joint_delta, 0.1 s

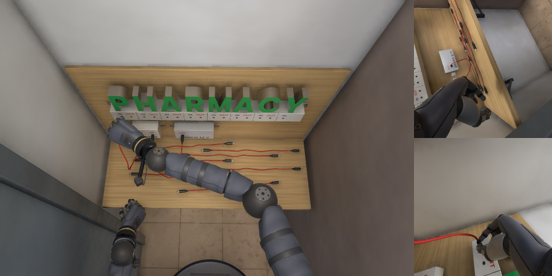R joints 78 -15 -87 57 14 -24 28, 637 317 305, 72 28 -63, 10 87 49, 0, tips 14 36 124, 17 57 125, 7 46 63, -11 43 56, -22 42 51. L joints -27 13 5 128 6 -45 -67, 415 321 67, 55 61 -56, -64 75 18, 10, tips 15 -29 124, 15 -64 125, 7 -44 74, -10 -40 66, -21 -39 60. Torso joints 802. Base. Camera 190 21 1287, 39 1 -92, 2 -100 0

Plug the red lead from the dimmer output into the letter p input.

R505499495491515507497499t503510497i501490496m500500500r500500500l500500501 L500500500500500500500501i500500500m500500500r500499500l500500500 B500500500
